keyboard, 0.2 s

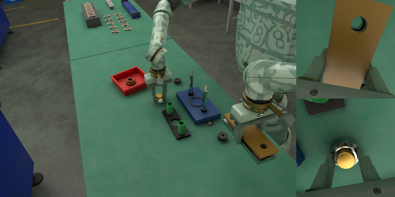R -5 658 835, 0 100 0, -95 0 -30, 39. L 243 534 464, 0 100 1, -95 1 -30, 56. Base. Camera 687, -5 62 78, 100 8 0

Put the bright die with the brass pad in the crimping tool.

R> d1 r28 s1 x38 L> x10
